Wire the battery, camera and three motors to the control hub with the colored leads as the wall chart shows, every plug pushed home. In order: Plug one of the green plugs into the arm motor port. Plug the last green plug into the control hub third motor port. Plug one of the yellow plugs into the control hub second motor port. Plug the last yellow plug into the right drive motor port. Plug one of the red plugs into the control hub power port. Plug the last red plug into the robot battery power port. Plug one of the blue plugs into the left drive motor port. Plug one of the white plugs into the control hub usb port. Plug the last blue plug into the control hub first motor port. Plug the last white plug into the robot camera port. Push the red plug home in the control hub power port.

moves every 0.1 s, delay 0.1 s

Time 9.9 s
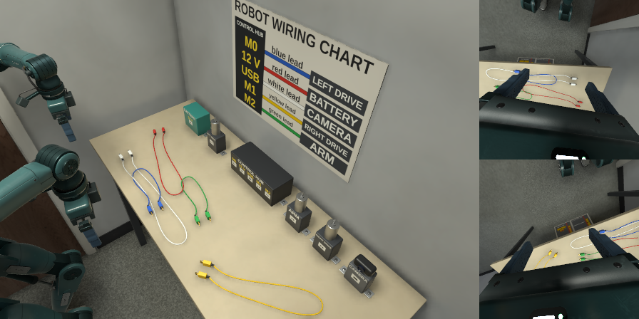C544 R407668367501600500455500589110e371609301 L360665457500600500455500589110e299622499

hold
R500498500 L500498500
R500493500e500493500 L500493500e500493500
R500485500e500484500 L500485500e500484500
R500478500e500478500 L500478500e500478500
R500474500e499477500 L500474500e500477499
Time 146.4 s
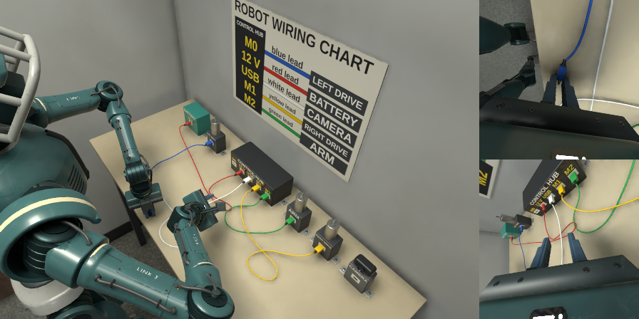C544 R477707418532558575549557434034e482652309 L418735424500600500593500538012e386653485

hold
hold
L503486497
L507472493
L511467494500499501500
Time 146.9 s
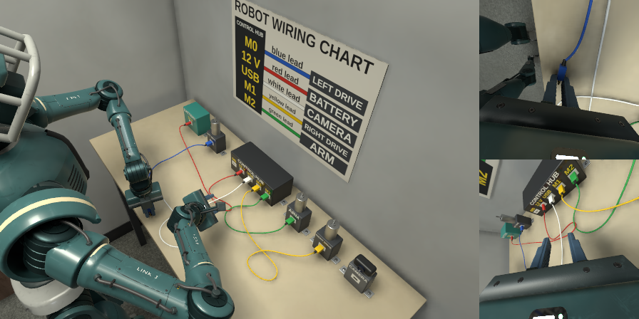C544 R477707418532558575549557434034e482652309 L419732423500600500593500538011e386652485

L513473498499496502500
L515479503496486506500
L517485506493476511500
L519490510491470514500
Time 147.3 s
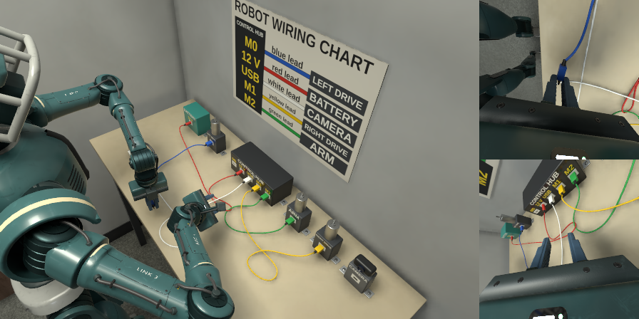C544 R477707418532558575549557434034e482652309 L425721423494600496587507550011e388646485

L522494512490468513500e495504503
L523496513488469511500e492507504
L525496513487469509500e491508504
L526496513486469508500
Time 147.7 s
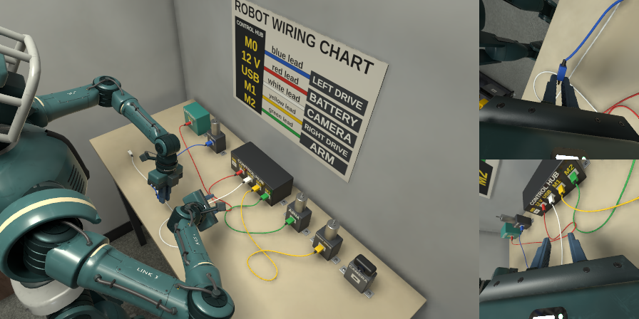C544 R477707418532558575549557434034e482652309 L432718427483596478559528576011e386648486

L527496513485468507500
L528496513484468505500
R499500502 L529495514484469503500
R493500510 L530495514484469500500
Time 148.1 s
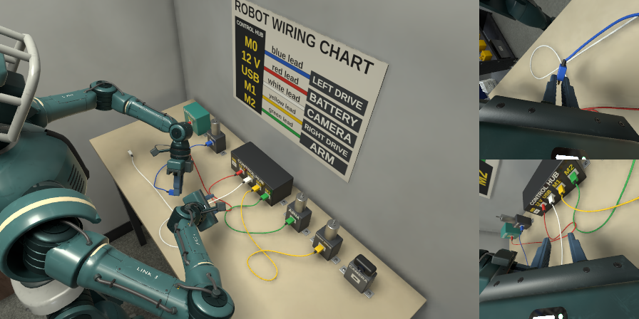C544 R477707418532558575549557434034e482652309 L444716433490587451517550585011e381653488

R486500520 L531495515484468499500e482511506
R481500526 L531495516484468497500
R481500526 L531494516485470496500
R481500526 L528495515487472494500
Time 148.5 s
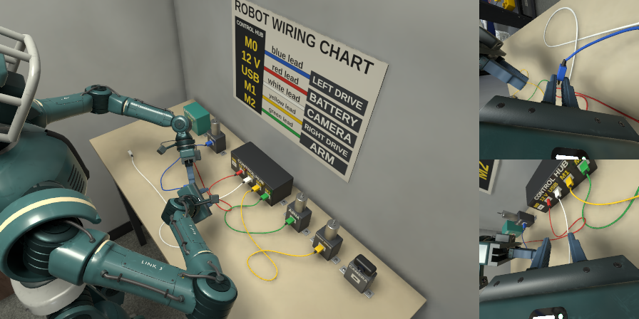C544 R471707426532558575549557434034e483655317 L458714440521571433479571568011e375659490

R481500525 L524495513489476494500
R481500526 L518497510492482495500
R482500524 L512498506495489497500
R488500515 L506499503498494498500
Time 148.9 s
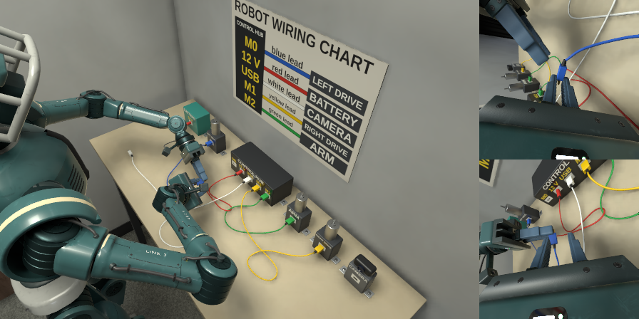C544 R463707437532558575549557434034e483660330 L467712445547559434466581548011e368664490

L502499501499498499500
hold
hold
hold
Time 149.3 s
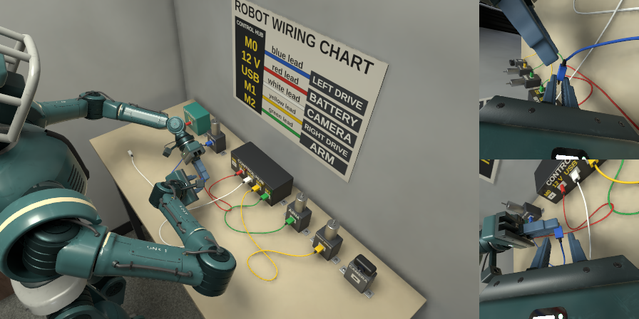C544 R461707439532558575549557434034e483662335 L468712445550557435466582546011e368665490

hold
R502504505502500499500
R503508509503499499500
R503510511
R504508510501500500500
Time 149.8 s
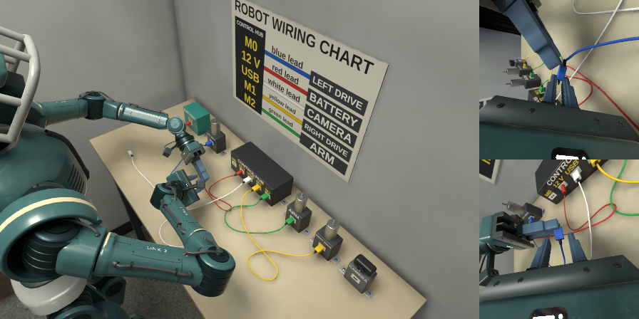C544 R462709441532556576550558436034e482664336 L468712445549557435466582546011e368665490

R504507510e499501508
R504507509e499501508
R503504505e500500505
hold
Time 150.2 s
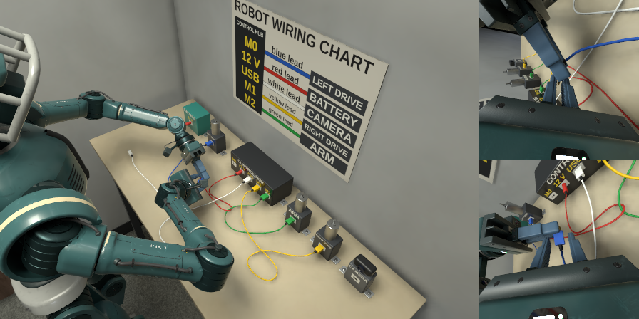C544 R463712445532556577550559436034e481665339 L468712445549557435466582546011e368665490

R500500500
R500500500500500500466
hold
hold
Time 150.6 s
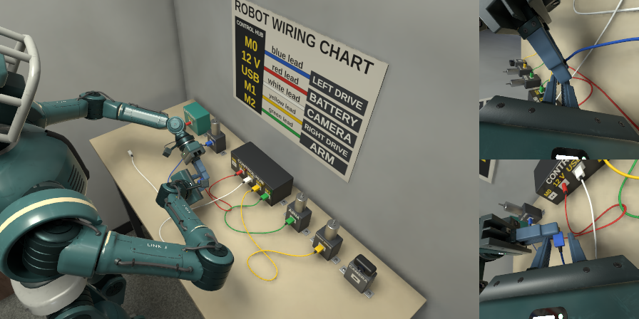C544 R464713445532556577550559436029e481665339 L468712445549557434466582546011e368665490

hold
hold
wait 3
L500500500500500500515
hold
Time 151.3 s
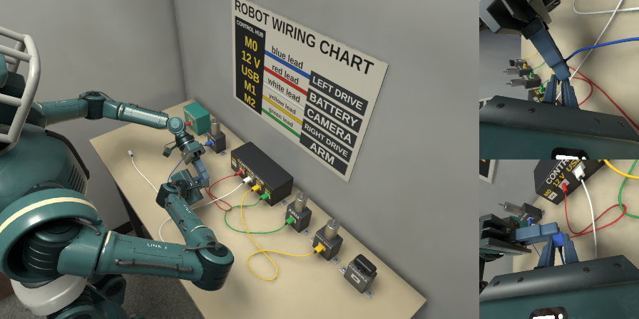C544 R464713445532556577550559436017e481665339 L468712445549557435466582546011e368665490

hold
hold
L496496506
L489489515e488490509
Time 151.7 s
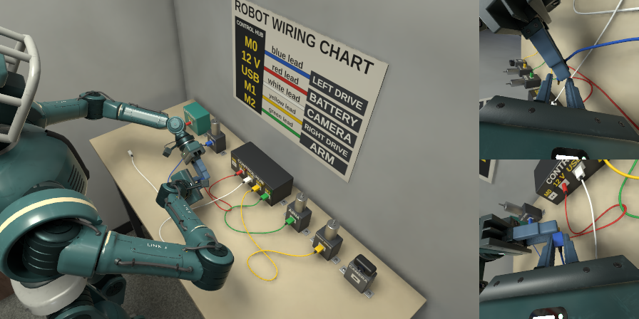C544 R464713445532556577550559436017e481665339 L468712445549557435466582546026e368665490

L482486525504500503508
L477489532512500509500
R506503508493500497500 L474495535520500515500
R518506522481500491500 L472498539525500519500
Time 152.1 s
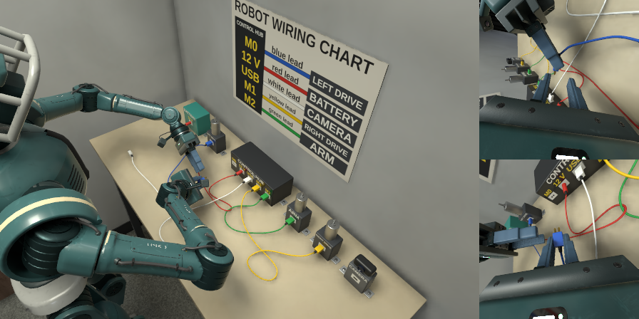C544 R464713446532556577550559436017e481665339 L462708453548561437463579549033e362658495

R526507533473499485500 L469501543528501521500
R528508535471500482500 L468501546529501521500e507463505
R527508531475500482500 L470500543528500520500
R524509528481500484500 L473498537525500518500
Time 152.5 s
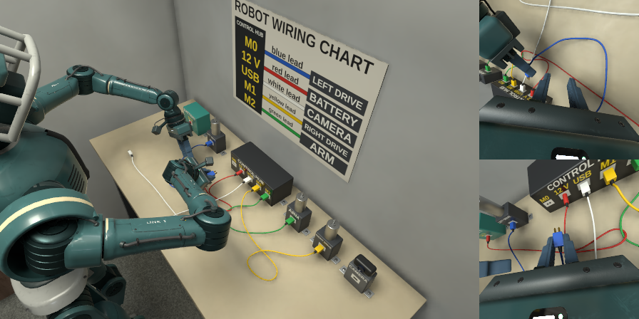C544 R471715455542568560557531424017e479656361 L450707469527589464446545572034e362643499

R520511526488500488500 L478498529520500515500
R515515523 L485499521514500511500
R512518519 L492500512509500507500
R511521517500500500500 L497500505
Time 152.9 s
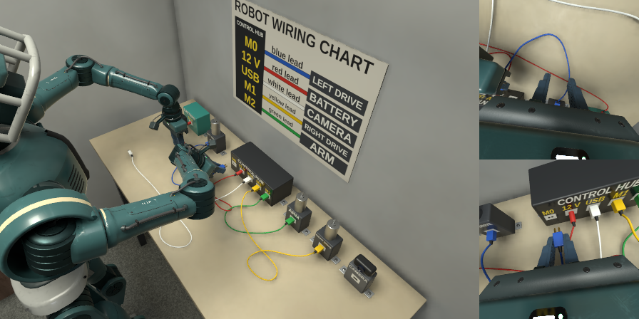C544 R481720468557571542560500420017e470655378 L439707484503600496440505580034e365635498

R507517512
R503509506
hold
L500500499
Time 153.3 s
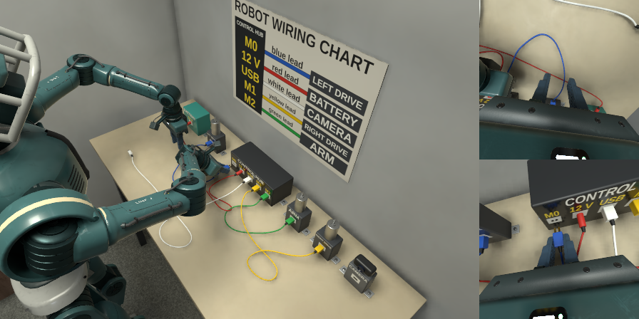C544 R484726474557571542560499420017e465658382 L438707485500600500440500580034e366635498

hold
hold
R501501502
R504501503501499500500
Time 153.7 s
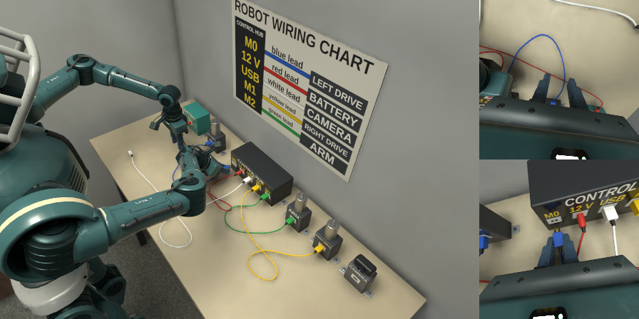C544 R484726474557571542560500420017e465658382 L438707485500600500440500580034e366635498

R505500505
R505500504501499501500
R503500504
R504500503
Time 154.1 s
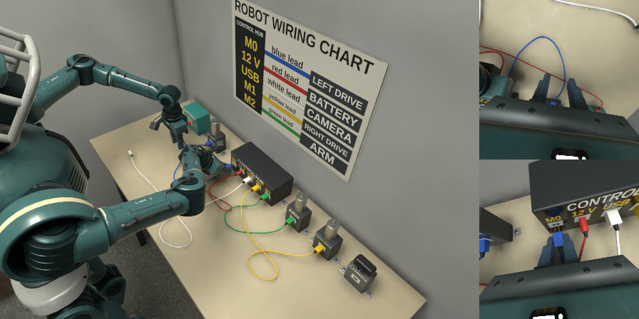C544 R486727475556571544561501421017e465659383 L438707485500600500440500580034e366635498

R504500504
R505500504
R505500504
R506500504
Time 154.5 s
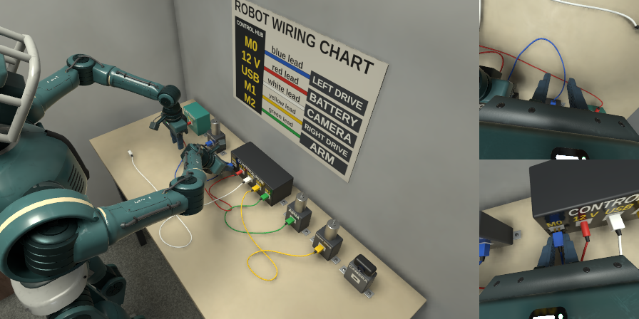C544 R488726477555571544561501421017e464659384 L438707485500600500440500580034e366635498

R507500505
R508500505
R509500506
R510500507
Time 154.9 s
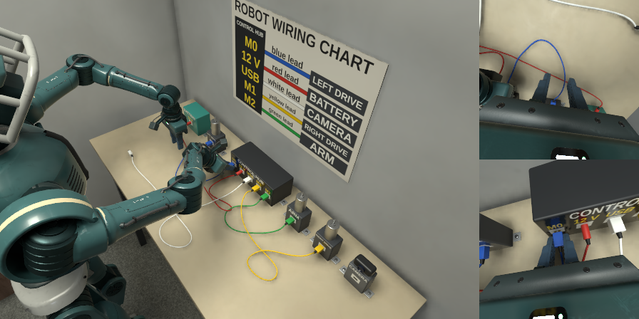C544 R489726478555571543561501421017e463659385 L438706485500600500440500580034e366635498

R507500505
R503500502
R501500500
R499500499
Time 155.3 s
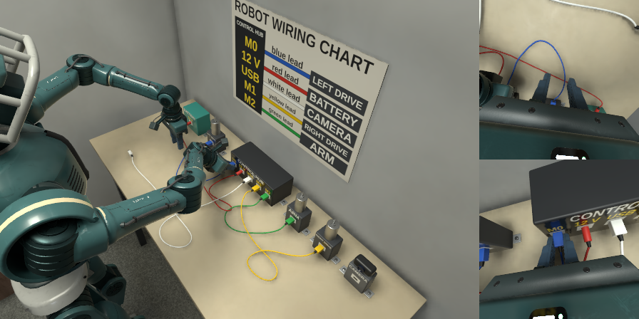C544 R490726478555571543561501421017e462659385 L438707485500600500440500580034e366635498

hold
R499500499
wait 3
R499500499500500500517
hold
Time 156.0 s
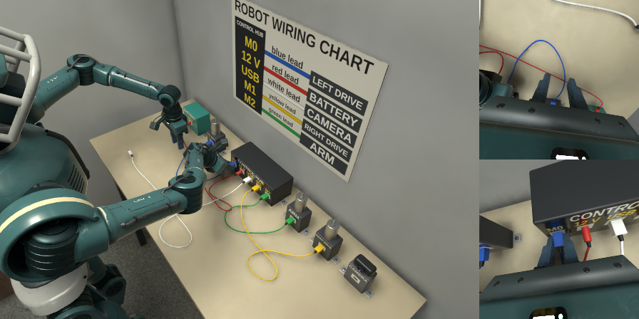C544 R490726478556571544561501421017e463659385 L438707485500600500440500580034e366635498

R499500499
hold
R496494497 L491502503500493500500
R489484492e512487494 L476505509500480500500
